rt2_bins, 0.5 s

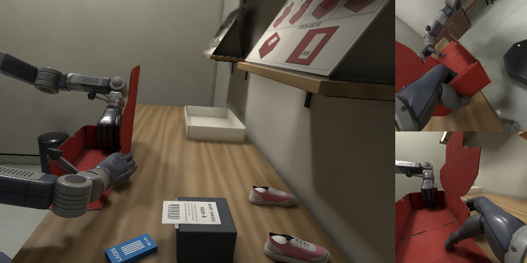R 583 -193 837, -7 80 -60, 76 43 48, 96, tips 23 -10 123, 21 106 124, 4 106 125, -13 107 122, -28 105 102. L 563 58 824, -2 -8 -100, 31 95 -8, 19, tips 15 -20 125, 21 -55 125, 4 -53 126, -12 -54 121, -27 -49 109. Base. Camera 605 -909 1193, 30 91 -30, 95 -29 9

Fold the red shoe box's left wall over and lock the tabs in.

0 128 128 128 128 128 128 0 127 128 128 128 128 128 128 128 128 128 128 128 128 128 128 128 127 120 128 128 128 241 128 128 128 128 128 128 128 129 128 128 128 128 128 128 128 128 128 128
